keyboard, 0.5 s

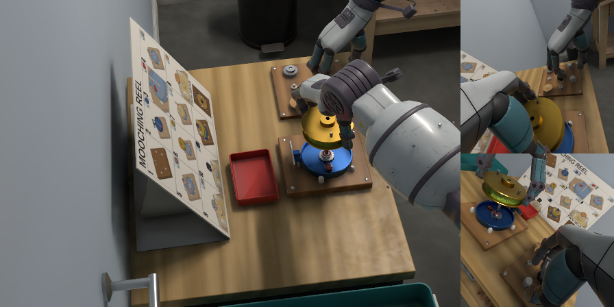R 169 1233 1274, 0 100 1, -90 0 -43, 41, tips 22 28 153, 34 89 155, 9 89 154. L 125 1178 1067, 10 99 6, 56 -1 -83, 96, tips 21 3 154, 30 -116 155, 6 -110 154. Camera 1311, -5 76 65, 100 6 0

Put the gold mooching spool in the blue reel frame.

L> d1 f10 s1 x15
